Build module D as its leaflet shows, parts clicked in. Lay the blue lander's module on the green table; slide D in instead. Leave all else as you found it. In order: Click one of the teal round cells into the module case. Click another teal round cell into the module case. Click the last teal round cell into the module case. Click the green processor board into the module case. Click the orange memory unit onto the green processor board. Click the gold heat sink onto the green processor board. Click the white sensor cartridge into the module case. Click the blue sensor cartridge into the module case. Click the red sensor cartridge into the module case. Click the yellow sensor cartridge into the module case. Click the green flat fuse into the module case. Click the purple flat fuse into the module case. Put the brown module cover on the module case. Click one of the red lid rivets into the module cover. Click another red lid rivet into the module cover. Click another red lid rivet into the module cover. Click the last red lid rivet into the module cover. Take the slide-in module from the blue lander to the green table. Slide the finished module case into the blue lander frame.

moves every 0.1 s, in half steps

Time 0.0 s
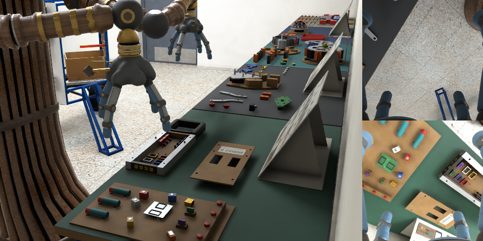C520 R465595524500600500550500586195t500390679i609500679m500609679r391500679e360535521 L508597759500600500450500414195t500610679i610500679m500390679r390500679e472548665

R499498502 L499500502
Ri503500499r497500499
Ri513500494r487500494
Ri523500489r477500489
Ri526500486r474500486
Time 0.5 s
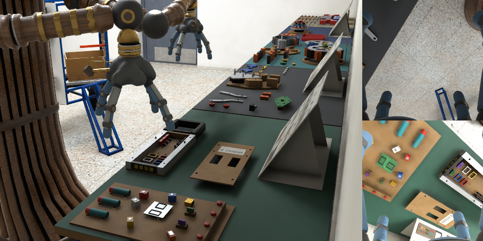C520 R465595524500600500550500586195t500390679i626500672m500609679r374500672e360535521 L508597759500600500450500414195t500610679i610500679m500390679r390500679e472549664

Ri522500486r478500486
Ri515500489r485500489
hold
Ri504500496r496500496
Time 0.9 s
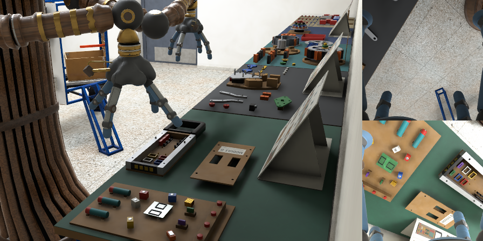C520 R465595524500600500550500586195t500390679i644500659m500609679r356500659e360535521 L508597759500600500450500414195t500610679i610500679m500390679r390500679e472549664

Rt500501500
R496500502t500506500m500494500 L497502512e505486503
R493506500500498500500t500511500m500489500 L495506526e512470508
R491510499t500511500m500489500 L493514546e522476524
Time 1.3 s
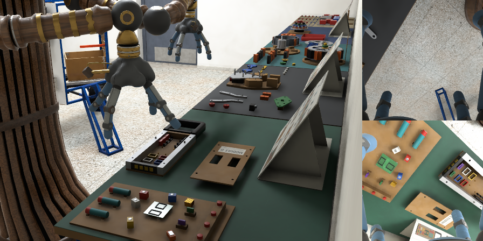C520 R464596524500600500550500587182t500399679i641500662m500601679r359500662e360536521 L508598762500600500449500414195t500610679i610500679m500390679r390500679e474545666

R491510499500498500500t500509500m500489500 L493522568e532494545
R491512499t500506500m500489500 L491528583
R491514499500496500500t500505500m500489500 L491528590
R487518498t500505500m500489500 L490530592
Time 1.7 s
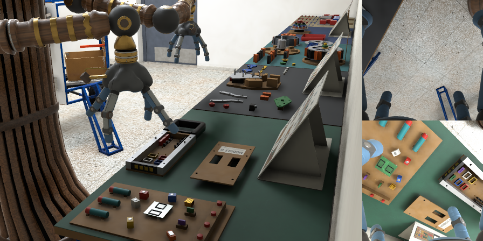C520 R462600523500600500548500588160t500408679i641500662m500588679r359500662e358538521 L506604781500600500450500414195t500610679i610500679m500390679r390500679e482546679

R484524494498496499500t500507500m500489500 L490532592
R483526493498494499500t500508500m500489500 L490530592e528518574
R483526493500494500500t500508500m500489500 L490530592e525514574
R483524493500496500500t500508500m500489500 L488530590e521516577
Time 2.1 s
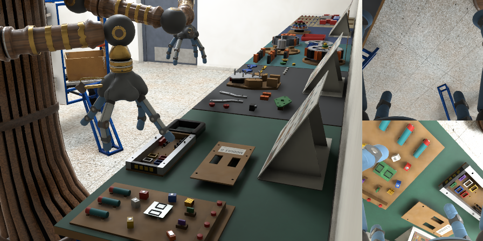C520 R459606521500600500544500590138t500417679i641500662m500575679r359500662e354541520 L504612801499600499450499414195t500610679i610500679m500390679r390500679e489549697

R484526494500496500500t500508500m500489500 L488530590e518514577
R483526493500494500500t500508500m500488500 L490528592
R483526493500494500500t500508500m500488500 L490528592
R486522493t500508500m500488500 L491530590
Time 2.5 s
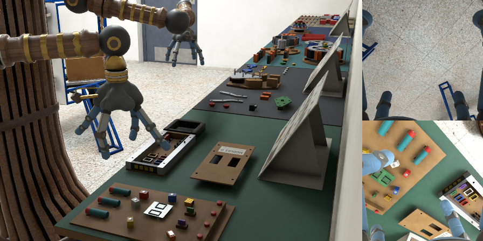C520 R456611520500600500541500591117t500426679i641500662m500562679r359500662e351545520 L502618819499600499449499414195t500610679i610500679m500390679r390500679e493552717

R486520496500496500500t500510500m500487500 L489530589
R488518497t500512500m500487500 L488528586e501510578
R489514495500498500500t500512500m500487500 L491526583e499504574
R491510496500498500500t500513500m500487500 L492520567
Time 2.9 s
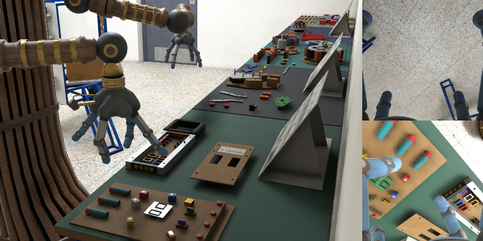C520 R453616519500600500538500592084t500442679i641500662m500545679r359500662e349547519 L500625841499600499450499414195t500610679i610500679m500390679r390500679e493555736

R491510496t500513500m500487500 L493514546
R493508496500498500500t500513499m500487499 L496506524
Rt500513499m500486499 L497500508
Rt500513500m500492500
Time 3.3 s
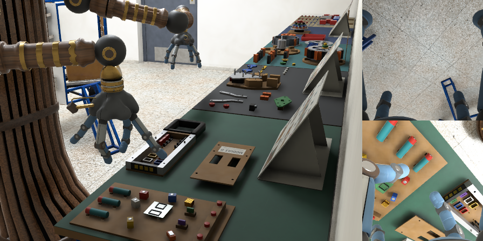C520 R453617518500600500537500593052t500458679i641500662m500530679r359500662e348548519 L500627845500600500450500414195t500610679i610500679m500390679r390500679e492556743

R497498501t500511500m500495500
Rt500512500m500496500
Rt500506500m500498499
Rt500507497i503500497m500486494r497500497
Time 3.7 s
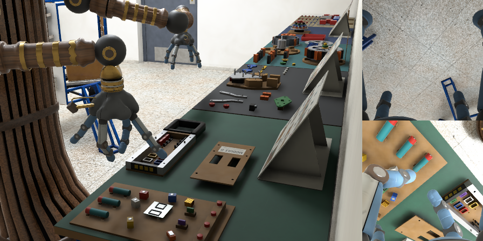C520 R453617519500600500537500593035t500471679i641500662m500525679r359500662e348548519 L500627845500600500450500414195t500610679i610500679m500390679r390500679e492556742

R496498499t500502500i505500496m500499500r495500496 L496496499
Rt500503499m500497499
R496498499t500511495i502500498m500488493r498500498 L496496499
Rt500501501i503500497m500503502r497500497
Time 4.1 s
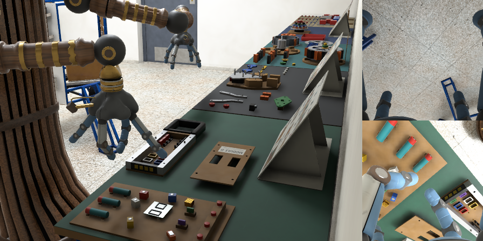C520 R452617518500600500537500593017t500479675i642500661m500515674r358500661e348548519 L500627845500600500450500414195t500610679i610500679m500390679r390500679e492556742

Rt500500501m500499500
Rt500504498i501500499m500493497r499500499
R494498501t500499500i505500496m500502501r495500496e503492499
R492498502t500498502m500508503e500498500 B502500501
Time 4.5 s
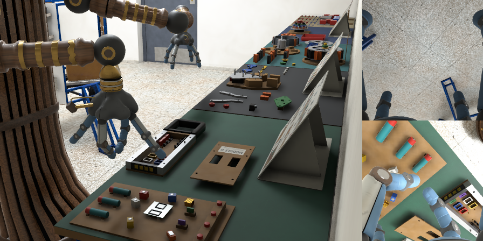C520 R452617519500600500537500593014t500480675i640500662m500513674r360500662e347547519 L500627845500600500450500414195t500610679i610500679m500390679r390500679e492556742

R492498502i505500496m500511505r495500496e497502501 B503499501
R492500502501502498500i504500496r496500496 B504498502
R484500502i502500498r498500498 B505498502
R482500502 B506498502
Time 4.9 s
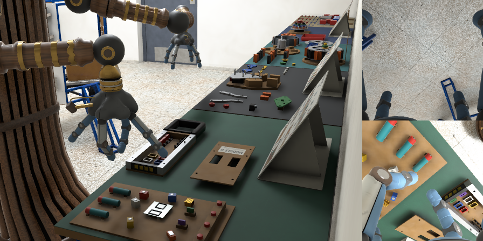C520 R452617518500600500538500593029t500475679i645500658m500524679r355500658e347548517 L500627845500600500450500413195t500610679i610500679m500390679r390500679e493556742

R481500504 B506498503
R478498507500502500500 B507498504
R476498508 B508498504
R474500507 L498498499 B509497504
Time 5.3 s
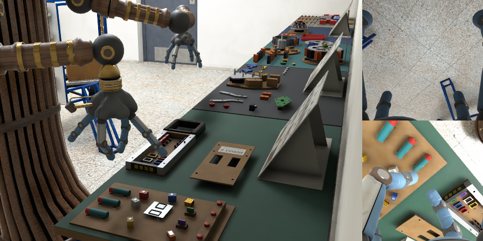C520 R452617519501600500538500593029t500475679i646500658m500524679r354500658e347549514 L501627844500600500451500413195t500610679i610500679m500390679r390500679e495556741

R473500508500502500500 B510497504
R471500507 B511497505
R470500509502502501500e481498497 B512496506
R468500512502502501500 B513496506
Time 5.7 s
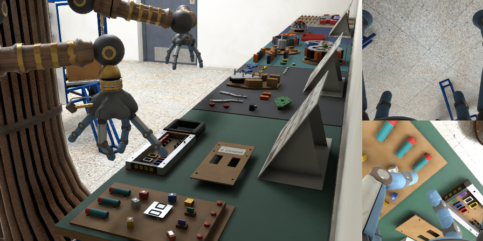C520 R452617519501600500538500593029t500475679i646500658m500524679r354500658e348549510 L502627843500600500452500412195t500610679i610500679m500390679r390500679e498556739

R465498510 B513496506
R463498512500502500500 B513496506
R462498511500504500500 B514496506
R462500511 B515496506
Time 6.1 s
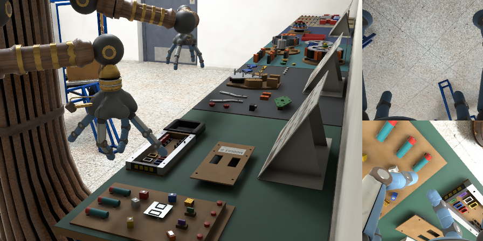C520 R452617519501600499538500593029t500475679i646500658m500524679r354500658e348550505 L503627841500600500454500411195t500610679i610500679m500390679r390500679e501556738

R462500511502502501500 B515495507
R461500512502504501500 B515495507
R458498513e472498498 B515495507
R458498513500502500500 B516495507
